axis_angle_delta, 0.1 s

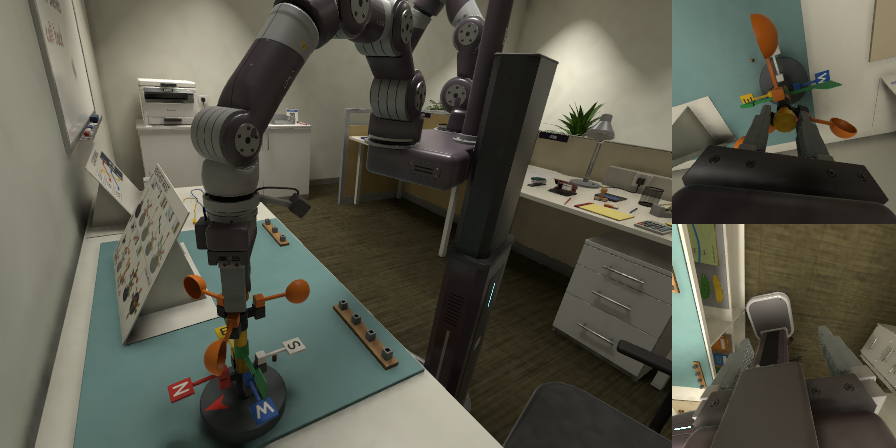R 304 -171 343, 0 0 -100, 0 -100 0, 94. L 1 668 233, -1 0 -100, -72 70 1, 37. Base. Camera -360 903 528, 58 -72 -39, -76 -65 6

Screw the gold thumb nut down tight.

right position: 0.0 0.0 0.0
left position: -0.1 0.0 0.0; rotation: 0.00 0.00 1.00 28.5
base: 0.0 0.0 0.0
